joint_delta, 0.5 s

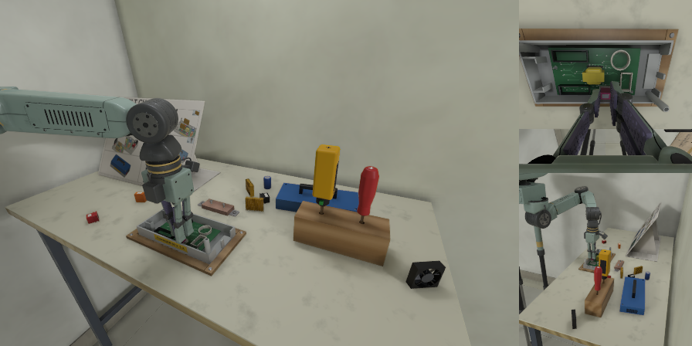R joints -74 103 84 136 77 84 -62, 557 23 849, 1 0 -100, 0 -100 0, 15. Torso joints 618. Base. Camera 274 -333 1182, 80 42 -43, 46 -89 -3

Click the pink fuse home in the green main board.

R500499503500502499500510 T501 B500500500
